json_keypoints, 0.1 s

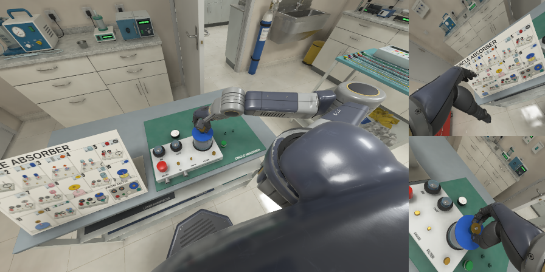R 426 -218 164, 0 0 -100, 97 23 0, 22, tips 10 28 123, 24 64 125, 5 66 125, -10 42 56, -22 42 51. L 319 371 309, 0 0 -100, -100 0 0, 96, tips 15 12 123, 21 -106 124, 4 -106 125, -13 -107 122, -28 -104 102. Base. Head -30 54. Camera 95 -36 629, 51 -30 -81, -50 -86 0
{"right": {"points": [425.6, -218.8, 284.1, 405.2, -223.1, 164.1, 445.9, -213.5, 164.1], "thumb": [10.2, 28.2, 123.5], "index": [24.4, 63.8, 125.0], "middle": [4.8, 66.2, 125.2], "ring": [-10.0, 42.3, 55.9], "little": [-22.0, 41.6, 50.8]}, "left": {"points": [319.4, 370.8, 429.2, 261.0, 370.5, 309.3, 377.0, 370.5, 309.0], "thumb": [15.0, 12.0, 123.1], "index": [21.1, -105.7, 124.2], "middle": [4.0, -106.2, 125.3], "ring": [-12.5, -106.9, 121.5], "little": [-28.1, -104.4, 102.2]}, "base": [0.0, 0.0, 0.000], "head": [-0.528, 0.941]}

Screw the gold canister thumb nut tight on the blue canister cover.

{"right": {"points": [426.5, -220.3, 284.6, 413.1, -219.4, 164.6, 439.9, -220.5, 164.6], "thumb": [20.2, 64.2, 108.5], "index": [20.9, 46.3, 118.4], "middle": [5.3, 47.2, 116.7], "ring": [-10.0, 43.3, 55.9], "little": [-21.7, 41.6, 50.7]}, "left": {"points": [319.7, 370.6, 429.1, 261.3, 370.4, 309.2, 377.3, 370.5, 308.9]}, "base": [-0.1, -0.2, 0.000]}
